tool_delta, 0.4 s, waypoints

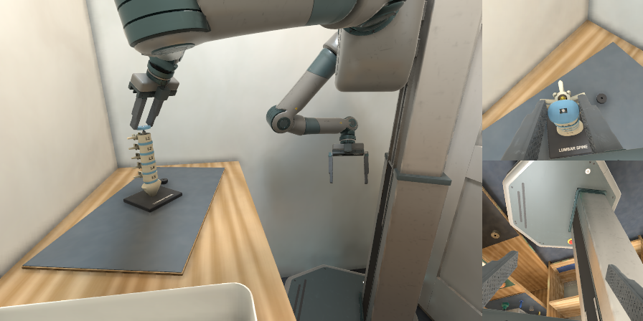R 463 425 981, -10 85 -52, 92 -12 -37, 128. L -312 118 756, -51 80 32, 55 1 84, 46. Base. Camera 1192, -1 31 95, 100 2 0

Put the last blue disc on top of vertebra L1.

R500500500 L493500510500500500490 B500500500
